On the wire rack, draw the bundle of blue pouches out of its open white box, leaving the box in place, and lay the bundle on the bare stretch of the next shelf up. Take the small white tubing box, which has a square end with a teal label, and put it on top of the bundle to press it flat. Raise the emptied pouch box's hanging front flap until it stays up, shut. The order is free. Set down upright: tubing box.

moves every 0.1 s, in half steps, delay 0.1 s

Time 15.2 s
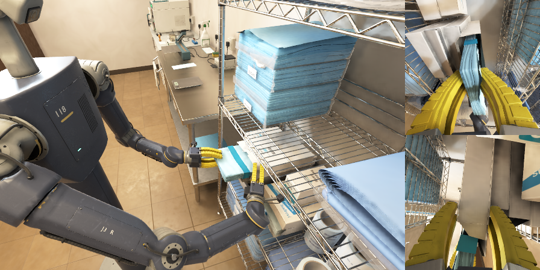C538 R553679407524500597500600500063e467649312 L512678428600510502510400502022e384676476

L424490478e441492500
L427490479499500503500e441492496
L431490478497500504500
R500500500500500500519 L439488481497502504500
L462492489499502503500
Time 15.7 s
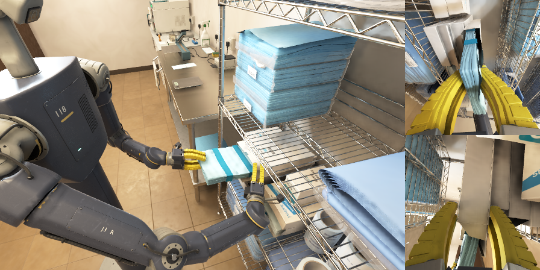C538 R553679407524500597500600500063e467649312 L492675423599513502513401503022e368675475

hold
hold
hold
hold
R495502498
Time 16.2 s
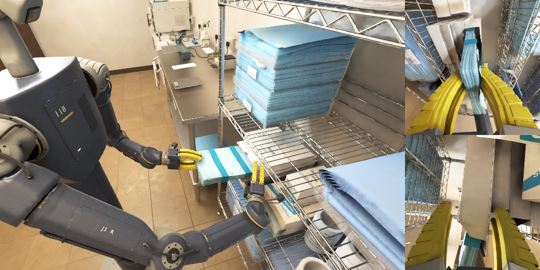C538 R553679407524500597500600500083e468649312 L489675422599514501514401503022e364674475

R461500492 L500498500
R423500485
R407500485498500505500
R409496493499500510500
R416494500497500515500
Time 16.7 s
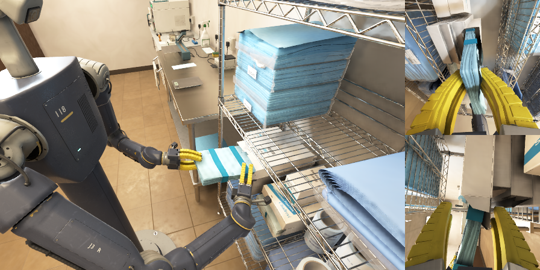C538 R538679405525502597497600499083e459655299 L489675422599514501514401503022e364674475

R425496505496500518500
R455496504498498513500
hold
hold
R501500502500500500460
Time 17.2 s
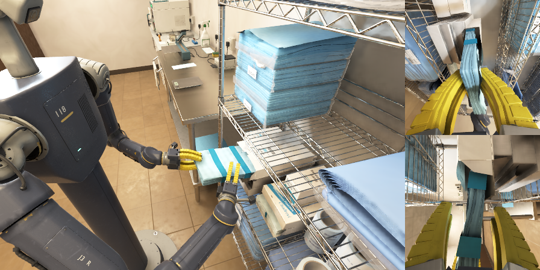C538 R525678405524506597487599497083e453656287 L489675422599514501514401503022e364674475

R500500500500500500460
R500500500500500500460
R500500500500500500460
R500500500500500500460
R500500500500500500460
